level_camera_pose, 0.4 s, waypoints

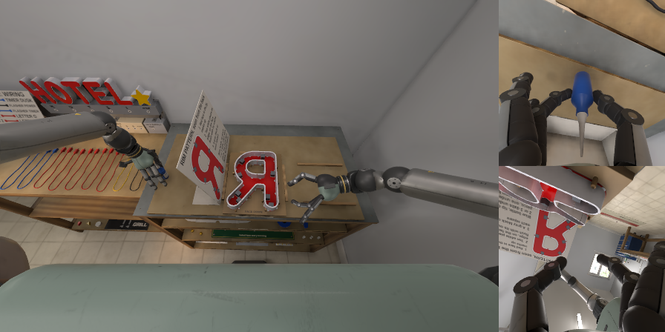R 161 559 271, -93 37 -1, 16 38 -91, 46, tips 0 -33 144, 23 103 129, 0 31 147, -23 100 132. L -413 659 430, 20 98 5, -25 0 97, 28, tips 0 25 145, 23 -80 145, 0 -21 147, -23 -78 145. Base. Head 0 55. Camera 729, 0 82 57, 100 0 0
R540640318407537499516538409046t500500500i500500500m500500500r500500500 L397665358520598505475500597028t500500500i500500500m500500500r500500500 B500500500 E500500

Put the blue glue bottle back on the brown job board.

Rr500504496 L397665357520598505475500597027t500501500m500499500
